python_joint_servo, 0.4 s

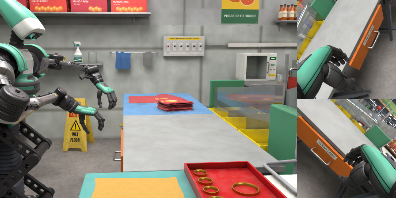R joints 58 63 -82 143 7 -69 75, 399 -98 863, 25 6 -97, 93 25 26, 41, tips 15 19 125, 21 74 125, 4 75 126, -13 75 121, -28 77 110. L joints 82 83 -84 129 74 -47 15, 434 220 905, 0 -1 -100, -82 58 0, 50, tips 15 -14 124, 21 -80 125, 4 -79 125, -12 -80 121, -28 -82 109. Torso joints 236. Base. Camera 547 -1490 1240, 7 98 -17, 100 -7 0
right.servo_j([1.007, 1.096, -1.431, 2.497, 0.128, -1.205, 1.310])
right.gripper.move(0.041)
right.move_thumb(0.015, 0.019, 0.125)
right.move_index(0.021, 0.074, 0.125)
right.move_middle(0.004, 0.075, 0.126)
right.move_ring(-0.013, 0.075, 0.121)
right.move_little(-0.028, 0.077, 0.110)
left.servo_j([1.432, 1.455, -1.468, 2.252, 1.292, -0.824, 0.254])
left.gripper.move(0.050)
left.move_thumb(0.015, -0.014, 0.124)
left.move_index(0.021, -0.080, 0.125)
left.move_middle(0.004, -0.079, 0.125)
left.move_ring(-0.012, -0.080, 0.121)
left.move_little(-0.028, -0.082, 0.109)
torso.move(0.236)
base.move(0.000, 0.000, 0.000)

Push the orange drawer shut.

finish()
